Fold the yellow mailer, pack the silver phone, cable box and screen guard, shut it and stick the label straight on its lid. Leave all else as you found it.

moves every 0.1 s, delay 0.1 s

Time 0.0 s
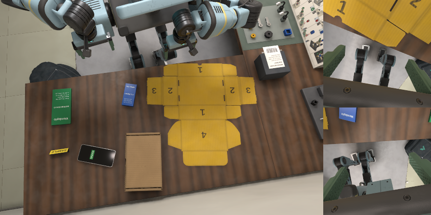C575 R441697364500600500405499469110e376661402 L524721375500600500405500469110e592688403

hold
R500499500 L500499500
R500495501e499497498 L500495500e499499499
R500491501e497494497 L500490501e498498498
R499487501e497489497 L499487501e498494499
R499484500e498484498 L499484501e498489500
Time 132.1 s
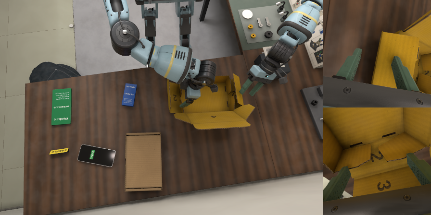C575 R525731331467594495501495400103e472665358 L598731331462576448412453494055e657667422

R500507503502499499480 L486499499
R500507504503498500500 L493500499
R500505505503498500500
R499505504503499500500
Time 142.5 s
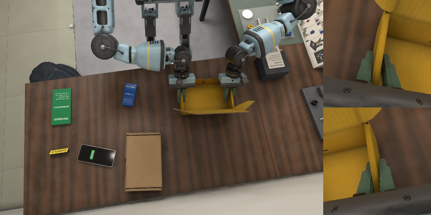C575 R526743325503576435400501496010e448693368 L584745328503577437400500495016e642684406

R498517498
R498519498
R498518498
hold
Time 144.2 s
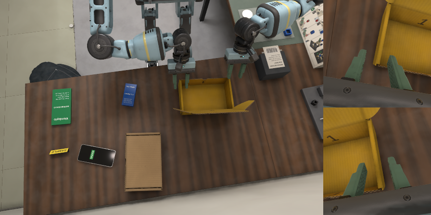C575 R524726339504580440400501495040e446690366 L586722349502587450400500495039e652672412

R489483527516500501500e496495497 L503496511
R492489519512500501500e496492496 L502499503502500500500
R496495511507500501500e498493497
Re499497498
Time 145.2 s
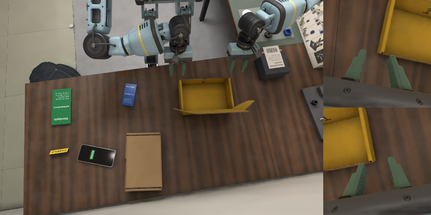C575 R520720350502591458400500494040e444686364 L587721353502591458400500495039e653669414

hold
hold
B500498502
B501493508
L500500500 B502486516
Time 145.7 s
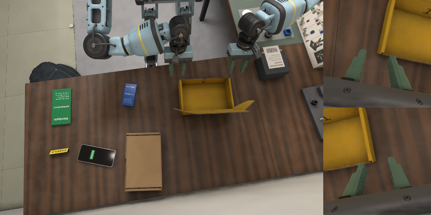C575 R520720350502591458400500494040e444686364 L587721353502591458400499495039e653669414

B502479525
B503474531
B504470536
B504467539
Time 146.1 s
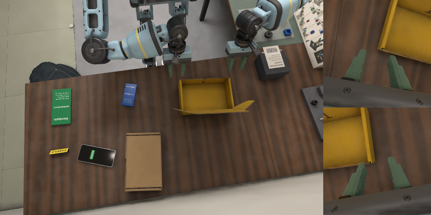C575 R519720349505591458401500487040e443686358 L586721357505591458401499488039e647669422

B504467539
B504469537
B503472534
B503476529
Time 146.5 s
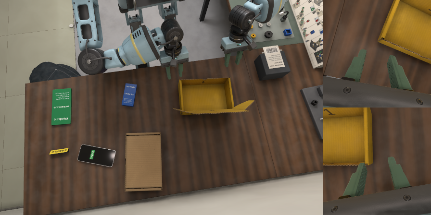C575 R517720347510591459403500476040e441686347 L583721363510591459403500476039e637669434

B502482522
B501489513
hold
hold
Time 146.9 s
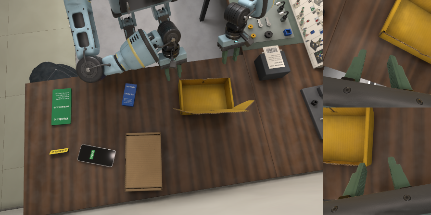C575 R517720346513591460405500469040e440686341 L581721366513591460405500470039e630669441

hold
hold
hold
R492500493501497500504
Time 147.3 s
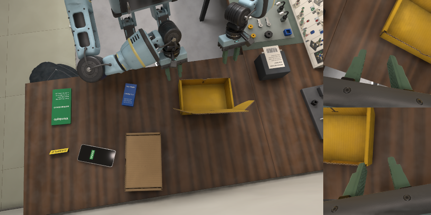C575 R517720346513591460405500469040e440686341 L581721366512591460405500470039e630669441

R485501485502494501513
R474502474503491502500
R465503466504488503510
R459503460505486503500
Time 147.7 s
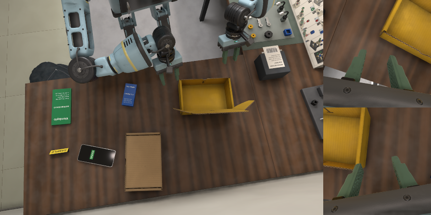C575 R511720340514592463408499462053e430685339 L581721366512591460405499470039e630669441

R457504458505484503511e445481501
R456503456505484504500e450479503
R456503456505484504512e457481506
R456504457506484504500
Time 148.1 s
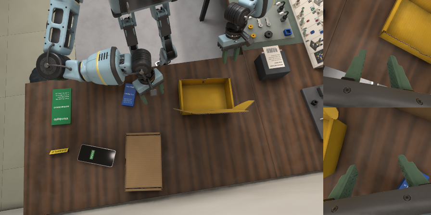C575 R492722322516595474419498442074e407677339 L581721366512591460405500470039e630669441

R455503456505484504503
R455503456504483504500
R456503457503483505503
R456504457503484506500
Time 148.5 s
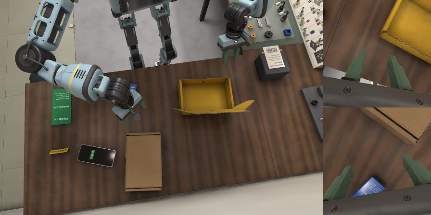C575 R473723303516598486435500424088e394671342 L581721366512591460405500470039e630668441

R456504457503484507504
R456504457502483507500
R456504458502483506505
R457505459502484506500e514491491
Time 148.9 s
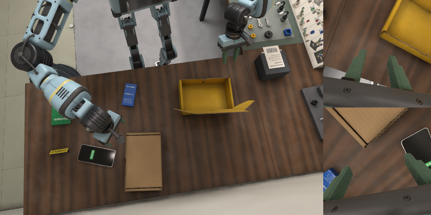C575 R454724284509599494456499410095e394668341 L581721366512591460405500470039e630668441

R459507461502485506500
R467513468502488506500
R477520478501491505500
R487529488500494503500
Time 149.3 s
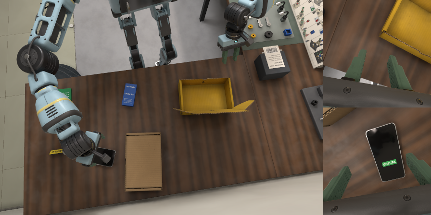C575 R437728268503600500476501403100e403666337 L581721366513591460405500470039e630669441

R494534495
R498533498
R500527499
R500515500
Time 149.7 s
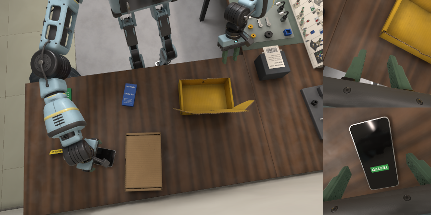C575 R433741264500600500481501402100e410671336 L581721366512591460405500470039e630669441

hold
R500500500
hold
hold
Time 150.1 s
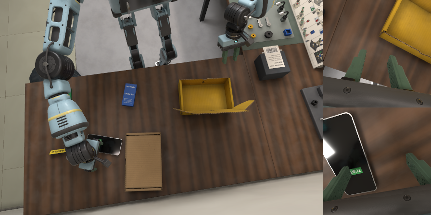C575 R433745264500600500481500402100e412673336 L581721366512591460405500470039e630669441

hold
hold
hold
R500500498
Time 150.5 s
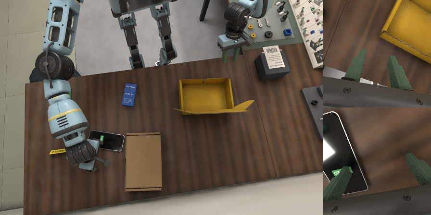C575 R433745264500600500481500402100e412673336 L581721366512591460405500470039e630669441

R501501496500499500500
R503502495
R503502496500499500500
R502502496
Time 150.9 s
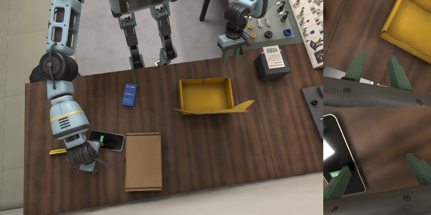C575 R434745263500600500482500402100e415673336 L581721366512591460405500470039e630669441

R502502495500499500500
R501503496
R501504498
R501504499
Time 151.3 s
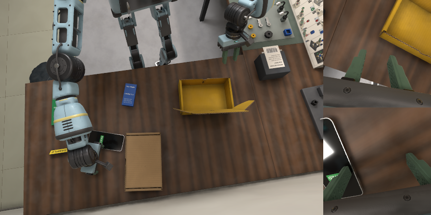C575 R435746261501600500483500401100e421673335 L581721366512591460405500470039e630669441

R500505500
R500505500
R500500500
hold
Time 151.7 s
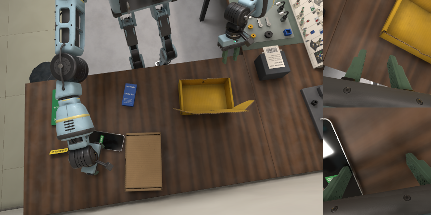C575 R435747261501600500483500401100e425673335 L581721366512591460405500470039e630669441

hold
hold
hold
hold
R500493500
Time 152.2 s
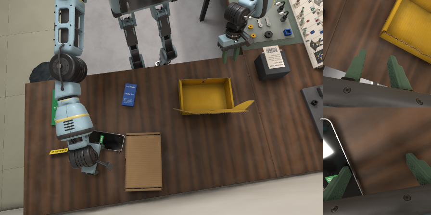C575 R435747261500600500483500401100e423673335 L581721366512591460405500470039e630669441

R500486500
R500482500
R501483500
R500490500
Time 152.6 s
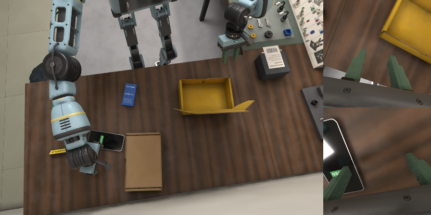C575 R435741261500600500483500401100e419671335 L581721366512591460405500470039e630669441

R500497500
hold
hold
R503501508
R507502517
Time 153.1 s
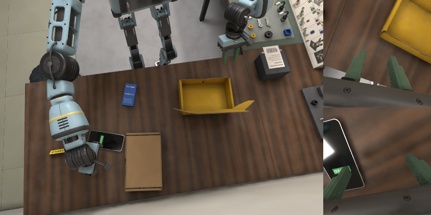C575 R435740261500600500483500401100e417670335 L581721366512591460405500470039e630669441

R509503525
R511503530
R512503532
R512504530
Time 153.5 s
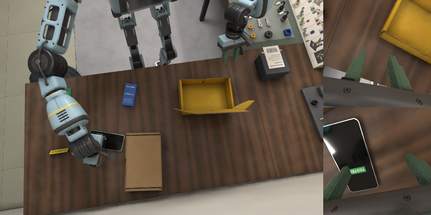C575 R439741271500600500483500401100e404673339 L581721366512591460405500470039e630669441

R509508521
R505512513
R502508506
hold
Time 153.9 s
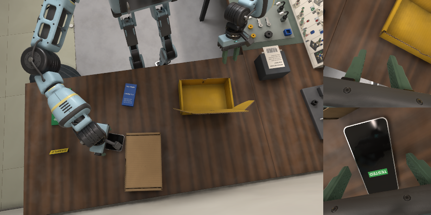C575 R442744281500600500483500401100e398675342 L581721366512591460405500470039e630669441

hold
hold
R499501500e500496499
R498503500500500501500e500497499
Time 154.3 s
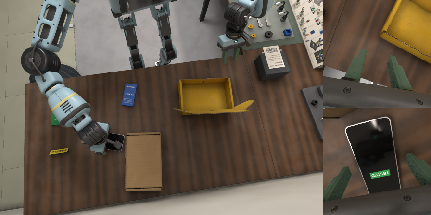C575 R442745281500600500483500401100e398675342 L581721366512591460405500470039e630669441

R497504500
R498506501
R498504501
R499505501
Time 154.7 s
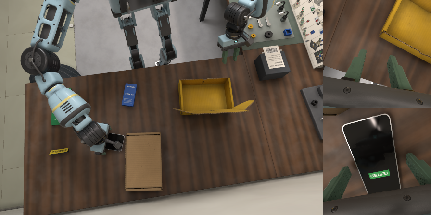C575 R441746281499600500483500401100e398675342 L581721366512591460405500470039e630669441

R500506500
R500506500
R500506500
R500505500
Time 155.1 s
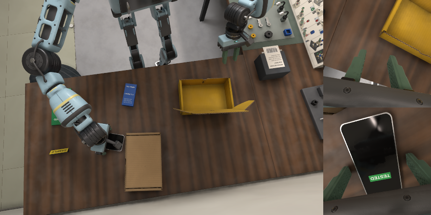C575 R441749281499600500483500401100e398676342 L581721366512591460405500470039e630669441

R500506500
R500500500
hold
hold
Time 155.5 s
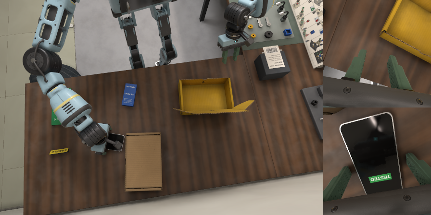C575 R441749282499600500483500401100e399677342 L581721366512591460405500470039e630669441

hold
hold
hold
R500499500500500500496
hold
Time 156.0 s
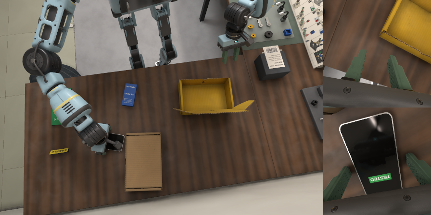C575 R441749281499600500483500401099e398677342 L581721366512591460405500470039e630669441

R500499500500500500496
hold
R500500500500500500496
hold
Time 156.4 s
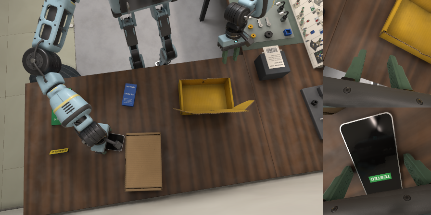C575 R441749281499600500483500401089e398676342 L581721366512591460405500470039e630669441

R500500500500500500496
hold
R500500500500500500496
hold
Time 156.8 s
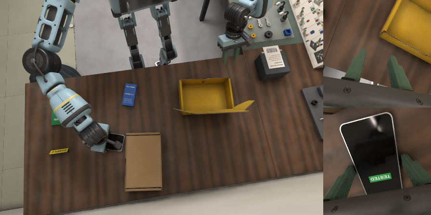C575 R441749281499600500483500401081e398676342 L581721366512591460405500470039e630669441

R500500500500500500496
hold
R500500500500500500496
hold
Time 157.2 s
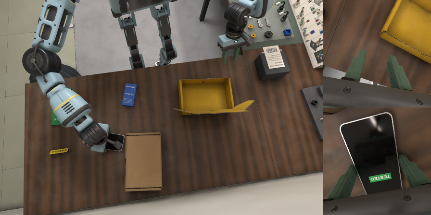C575 R441749281499600500483500401074e398676342 L581721366512591460405500470039e630669441

R500500500500500500496
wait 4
R499492500
R498483501
R495471504
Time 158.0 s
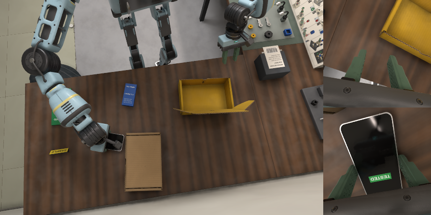C575 R441747282499600500483500401074e398676342 L581721366512591460405500470039e630669441

R492463508
R490459510
R490460510
R492466508
